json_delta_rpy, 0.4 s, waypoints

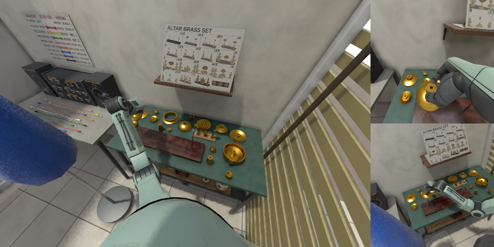R 799 171 279, 39 32 -86, 64 -77 0, 13, tips 19 34 148, 21 79 150, 8 54 76, -13 52 68. Base. Head -12 46. Camera 109 -17 832, 67 -15 -72, -21 -98 0

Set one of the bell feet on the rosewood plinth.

{"arm": {"position": {"x": -0.4, "y": 1.2, "z": -142.9}, "rotation": {"roll": 0.1, "pitch": 0.0, "yaw": 0.0}, "grip": 0.00, "thumb": {"thumb_x": 3.2, "thumb_y": 21.8, "thumb_z": -6.9}, "index": {"index_x": 3.6, "index_y": -22.9, "index_z": -7.9}, "middle": {"middle_x": 0.0, "middle_y": -0.2, "middle_z": 0.3}, "ring": {"ring_x": 0.0, "ring_y": 0.1, "ring_z": 0.0}}}
